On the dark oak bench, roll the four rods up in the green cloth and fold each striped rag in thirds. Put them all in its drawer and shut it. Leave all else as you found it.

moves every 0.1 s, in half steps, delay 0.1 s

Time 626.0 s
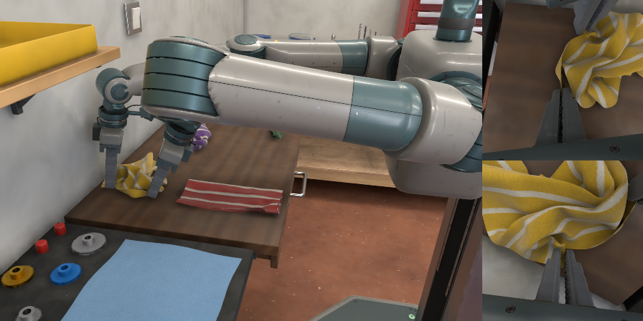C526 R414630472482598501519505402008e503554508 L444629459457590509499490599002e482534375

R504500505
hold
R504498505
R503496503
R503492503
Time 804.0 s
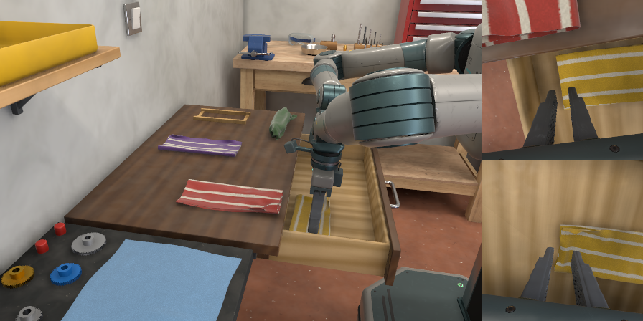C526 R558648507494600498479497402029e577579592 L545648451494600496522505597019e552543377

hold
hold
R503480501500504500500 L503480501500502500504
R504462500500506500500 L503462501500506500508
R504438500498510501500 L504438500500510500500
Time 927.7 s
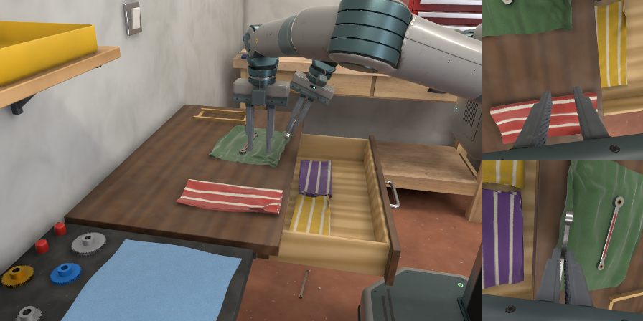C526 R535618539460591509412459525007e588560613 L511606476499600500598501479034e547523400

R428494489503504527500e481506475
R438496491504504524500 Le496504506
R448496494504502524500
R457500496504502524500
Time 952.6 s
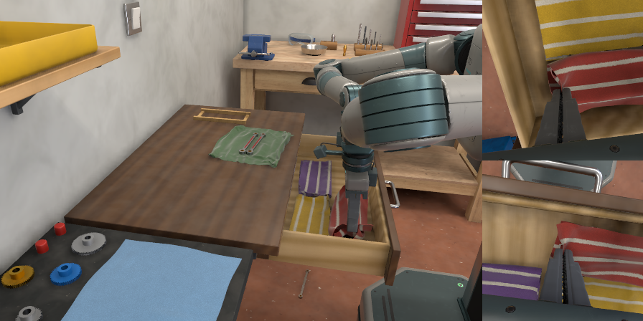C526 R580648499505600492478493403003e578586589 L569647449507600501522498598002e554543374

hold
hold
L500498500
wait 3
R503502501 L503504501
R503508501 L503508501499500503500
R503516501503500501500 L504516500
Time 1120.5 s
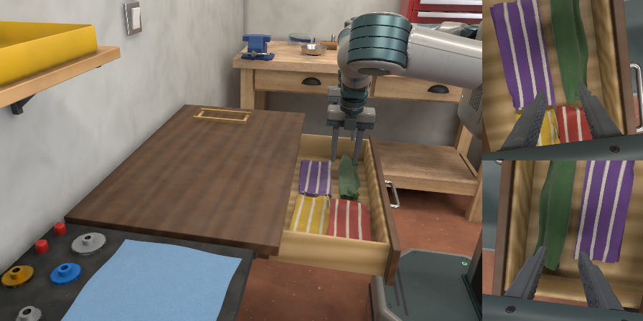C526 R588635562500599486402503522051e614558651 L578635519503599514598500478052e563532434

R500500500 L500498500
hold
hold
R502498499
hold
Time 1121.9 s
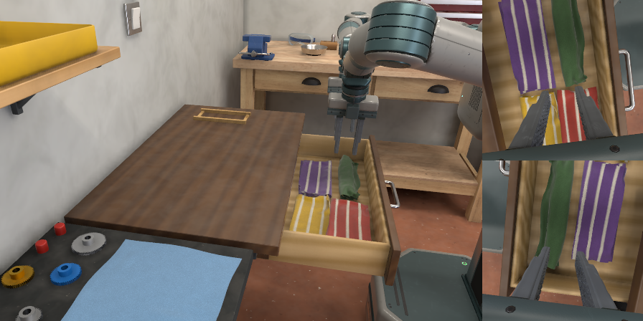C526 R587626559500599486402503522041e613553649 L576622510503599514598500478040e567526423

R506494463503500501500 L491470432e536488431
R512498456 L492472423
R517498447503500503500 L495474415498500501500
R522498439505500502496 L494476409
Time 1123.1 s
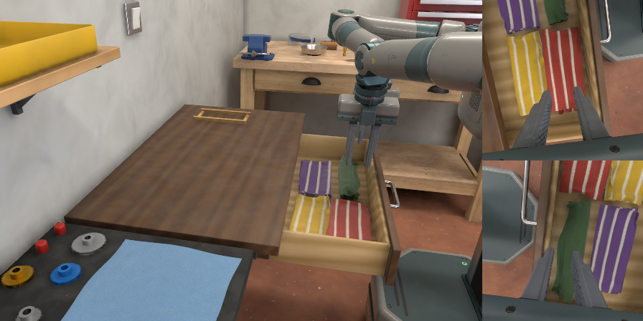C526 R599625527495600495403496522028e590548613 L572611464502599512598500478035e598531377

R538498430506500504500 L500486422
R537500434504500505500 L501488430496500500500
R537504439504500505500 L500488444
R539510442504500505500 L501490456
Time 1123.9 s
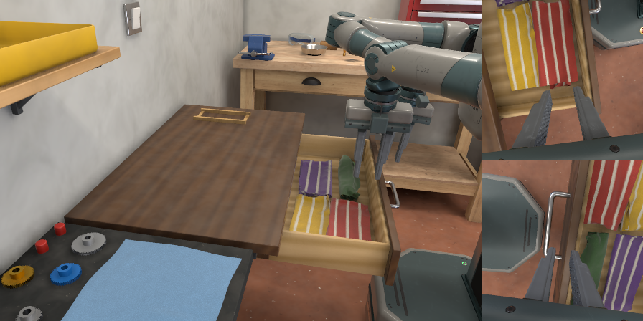C526 R610628506489599501403489522023e583547584 L572609448502599510598500478035e610538366

R534528457502500506500
R529524466502500504500
R519514479
hold
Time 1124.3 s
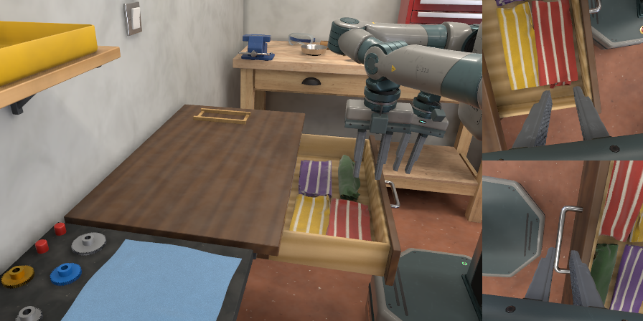C526 R615633499487599503403486521023e583550570 L572609448502599510598500478035e610537367

hold
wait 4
R503498503
hold
hold
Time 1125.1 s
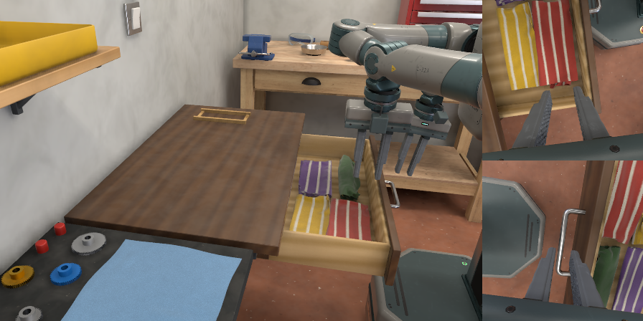C526 R616634499487599503403486521023e583551568 L572609448502599510598500478035e610537367

hold
R501508502
R499518503
R499534503
R496544502
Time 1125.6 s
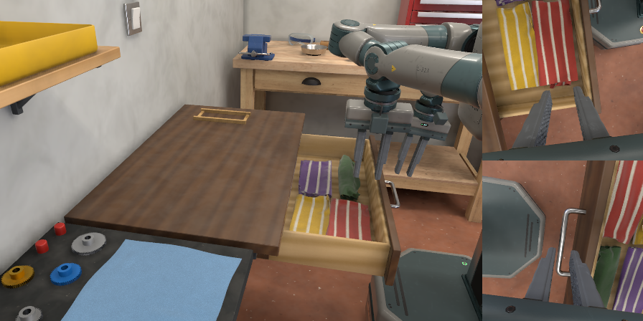C526 R616636499487599503403486521023e583553568 L572609448502599510598500478035e610537367

R496552502
R496558502
R495560504
R495560504
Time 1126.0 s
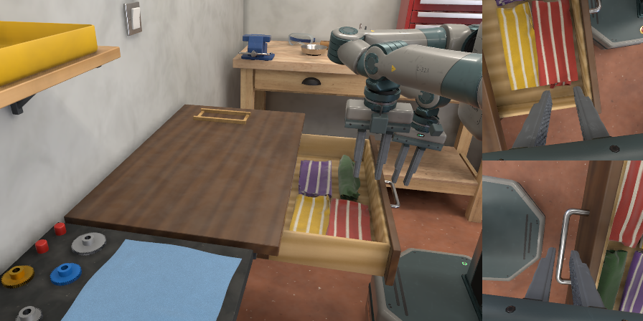C526 R615645499487599503403486521023e583560568 L572609448502599510598500478035e610537367

R495556504
R496550502
R496538502
R498526501
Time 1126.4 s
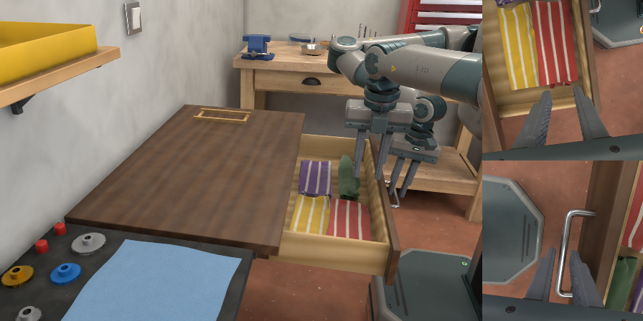C526 R614654499487599503403486522023e583566568 L572609448502599510598500478035e610537367

R501514502
hold
hold
R503498501501500502493
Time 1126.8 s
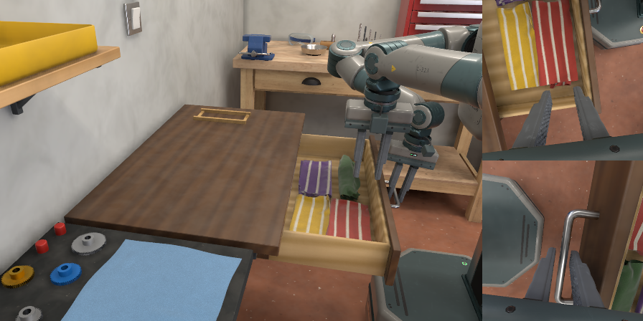C526 R614657499487599503403486521023e583567568 L572609448502599510598500478035e610537367

hold
hold
hold
R501498502500500500493
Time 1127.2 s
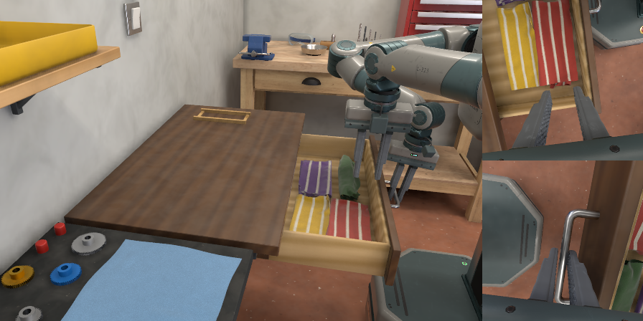C526 R614657499486599504403486521016e583567568 L572609448502599510598500478035e610537367

hold
hold
hold
R503498501498502501494
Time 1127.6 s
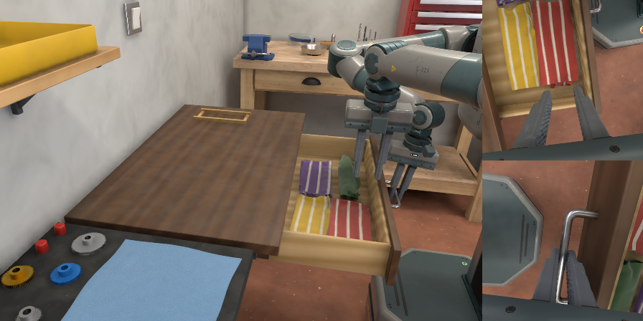C526 R614657499486599504403486521012e583567568 L572609448502599510598500478035e610537367

hold
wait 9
R498498501499502498500
R496498502e500494504
R491498504
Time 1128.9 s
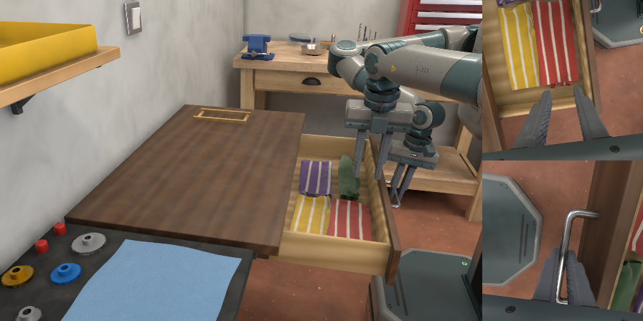C526 R614657499486599504403486520012e583567568 L572609448502599510598500478035e610537367

R484498504498500501500
R481498506
R479498507
R479498507
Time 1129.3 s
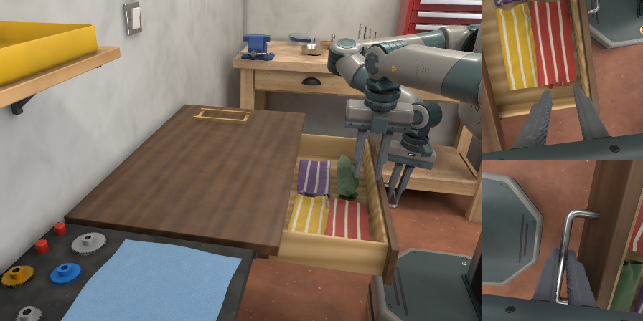C526 R612657500487599504403486520012e583566570 L572609448502599510598500478035e610537367

R477498507
R475498508
R471498508
R467498509
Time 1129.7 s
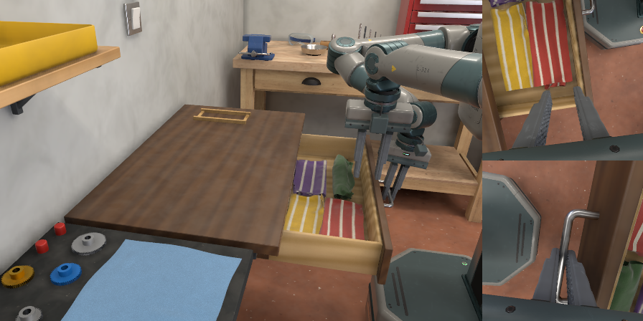C526 R609657500487599503403487520012e583565571 L572609448502599510598500478035e610537367

R465498510
R463498511
R459498511
R457498512500502504500
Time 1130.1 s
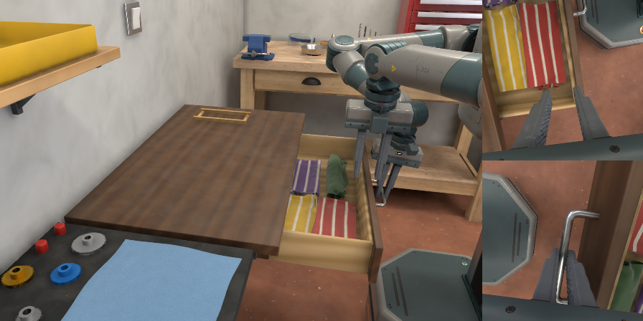C526 R603657502487599503403487520012e583564575 L572609448502599510598500478035e610537367

R455498512
R453498513
R451498512
R449498513
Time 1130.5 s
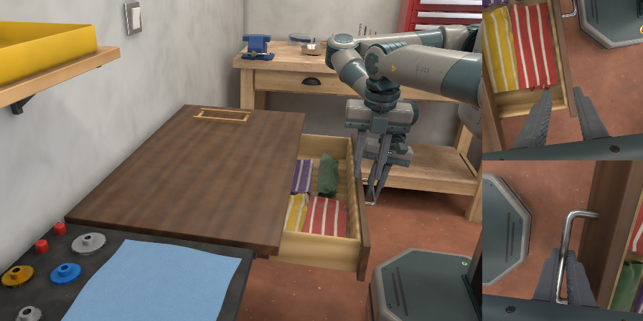C526 R597657503486599503403486520012e583563578 L572609448502599510598500478035e610537367

R449498513
R449498513502502504500e500490515
R449498513e500490511
R449498513e500490511
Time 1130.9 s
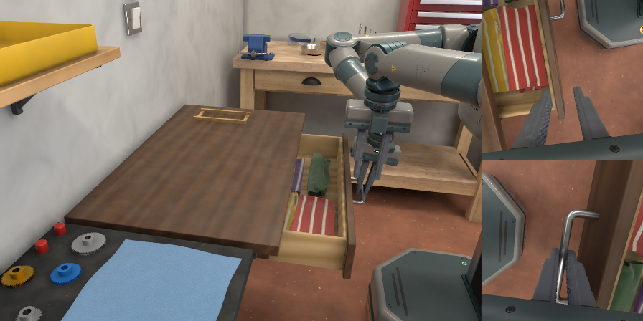C526 R589657505486599503403486520012e583562581 L572609448502599510598500478035e610537367

R447498514e500490511
R447498514
R447498514500502504500
R449498513
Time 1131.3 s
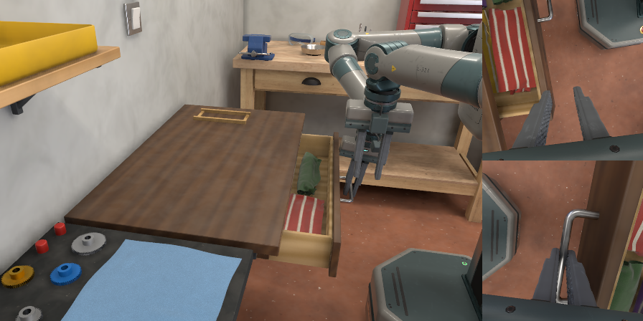C526 R580657507486599503403485520012e583561584 L572609448502599510598500478035e610537367

R451498512
R451498512
R451498512502502504500
R453498511
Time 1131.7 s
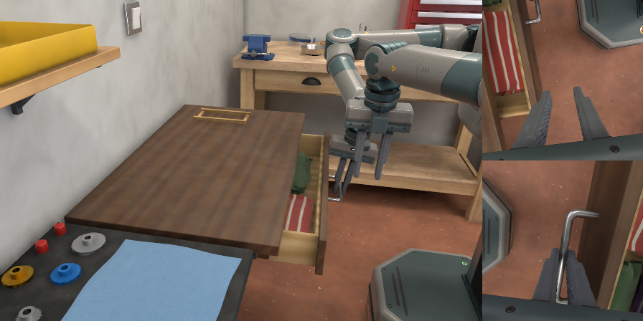C526 R572657508485599503403485520012e583560586 L572609448502599510598500478035e610537366

R455498512
R457498512
R459498511
R463498509
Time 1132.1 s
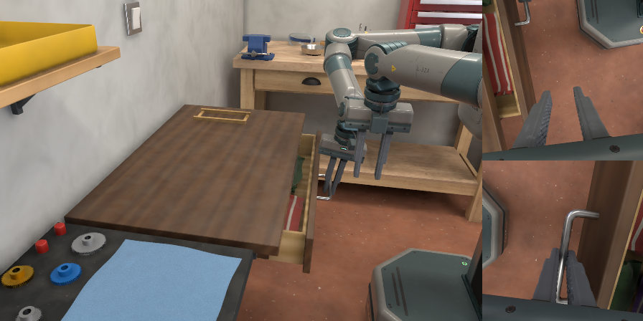C526 R566657509484599504403484520012e583560586 L572609448502599510598500478035e610537366

R464498508
R469498509
R471498508
R473498507
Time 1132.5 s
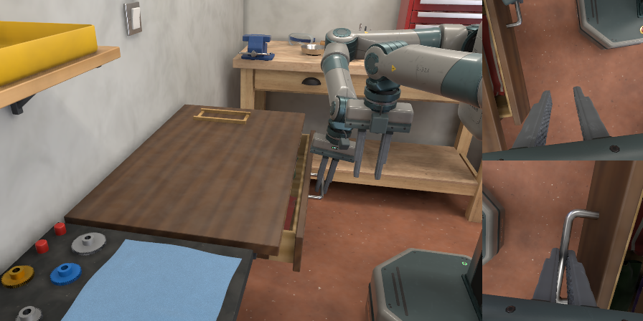C526 R560657511484599504403484520012e583561587 L572609448502599510598500478035e610537366

R474498506
R474498506
R477498507
R479498507
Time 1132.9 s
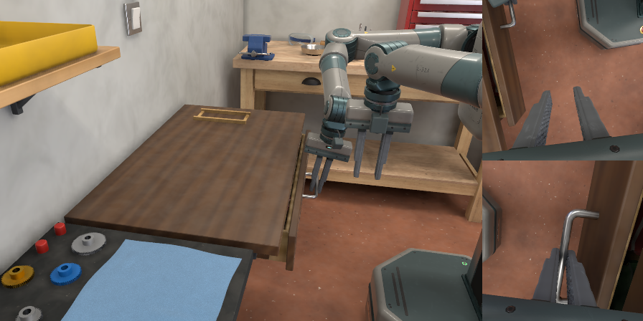C526 R556657512484599504403484520012e583561587 L572609448502599510598500478035e610537366

R481498506
R481498506
R483498505
R484498504
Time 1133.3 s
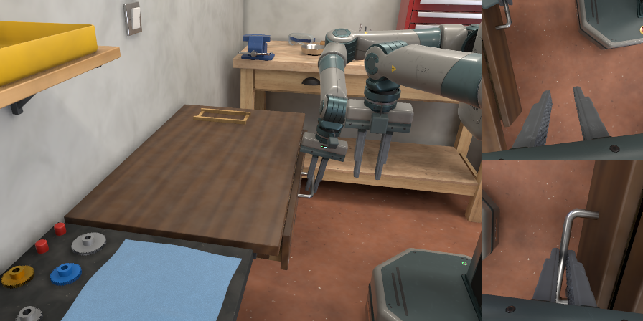C526 R553657512484599504403484520012e583561587 L572609448502599510598500478035e610537366

R488498503
R493498503
hold
hold
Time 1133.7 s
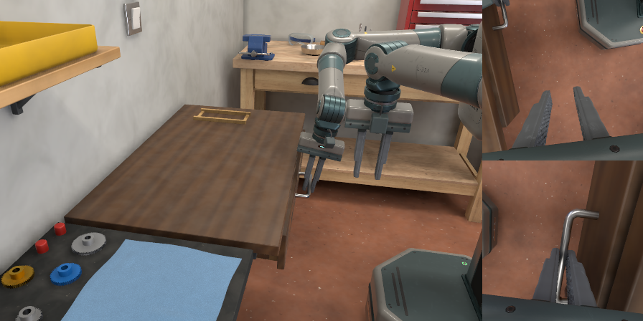C526 R552657513484599504403484520012e583561587 L572609448502599510598500478035e610537366

R496498502
R494498502
R493498503
R491498504
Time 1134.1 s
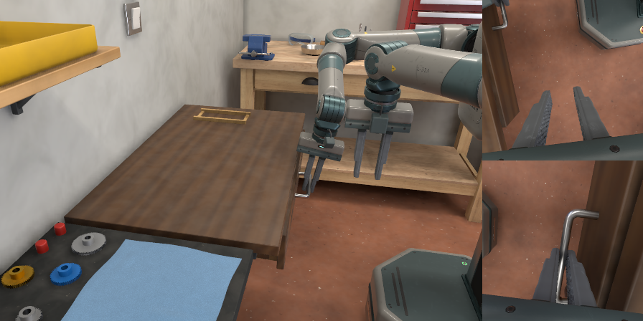C526 R551657513484599504403484520012e583561587 L572609448502599510598500478035e610537366

R489498505
R488498503
R488498503
R488498503
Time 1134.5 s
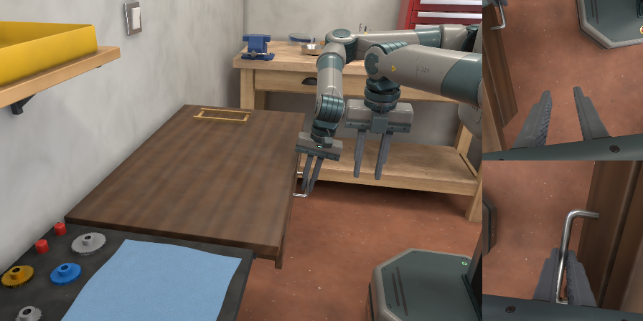C526 R550657513484599504403484520012e583561587 L572609448502599510598500478035e610537366

R488498503
R489498505
R491498504
R491498504
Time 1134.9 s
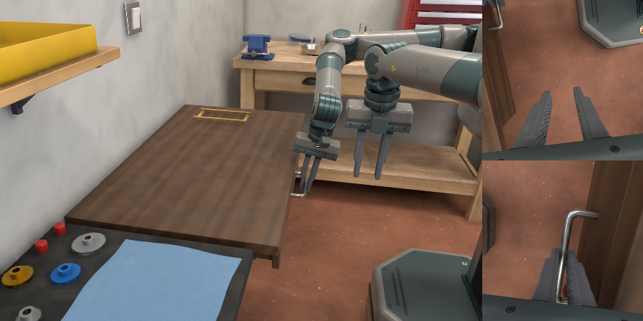C526 R548657513484599504403484520012e583561587 L572609448502599510598500478035e610537366

R493498503
hold
R496498502
hold
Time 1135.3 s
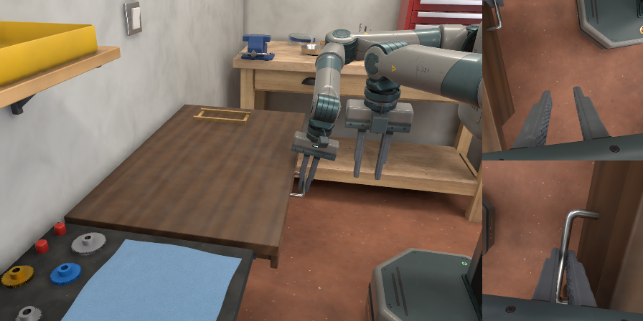C526 R548657513484599504403484520012e583561587 L572609448502599510598500478035e610537366

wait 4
R496498502499500503506
hold
R496498502499500503510
R496498502501502502503
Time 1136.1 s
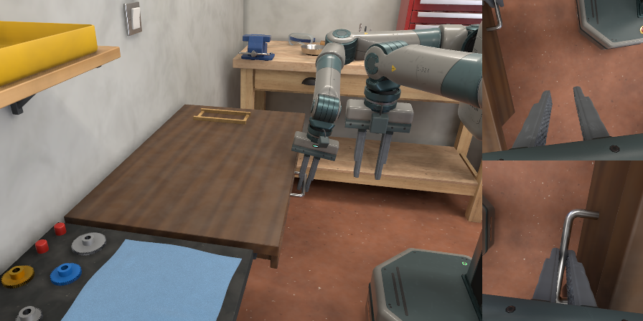C526 R547656513483599504403483520022e583561587 L572609448502599510598500478035e610537366

R503498501
hold
R503496501499500503507
hold
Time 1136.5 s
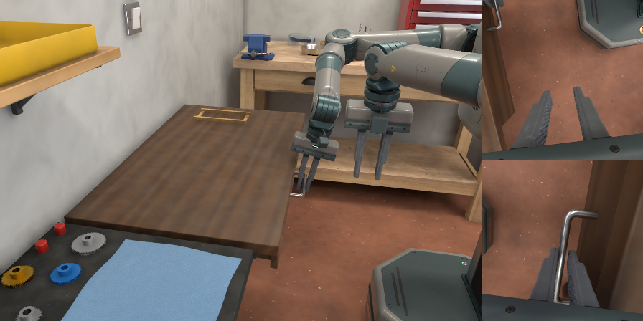C526 R547657513483598504404483520016e583561587 L572609448502599510598500478035e610537366

hold
R504494500500500500500
R506488500
R508478499
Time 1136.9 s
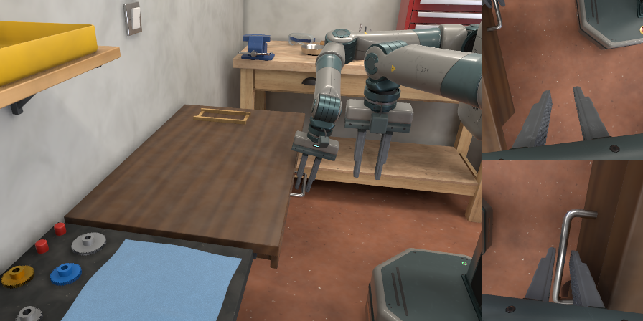C526 R547656513483598504404482520023e583561587 L572609448502599510598500478035e610537366

R509468501
R509458501
R511450500
R513446499
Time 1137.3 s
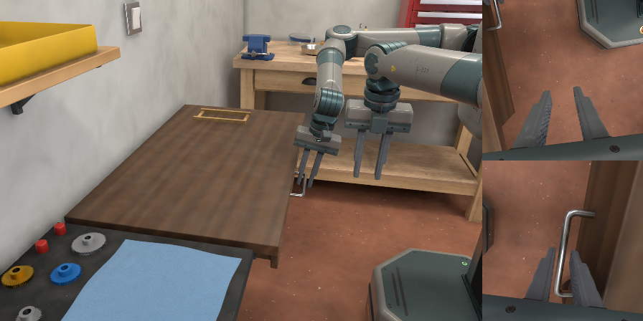C526 R549650513482598504404482520023e583557588 L572609448502599510598500478035e611537366

R513444499500500500504e502458504
R515440500
R520440502500500500505
R531436507
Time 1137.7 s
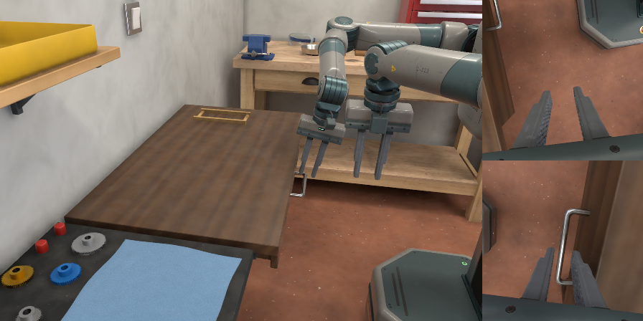C526 R551641513482598504404482520032e584550589 L572609448502599510598500478035e611538366

R538434512499500498504
R545430518
R549430523500500500505
R553432523
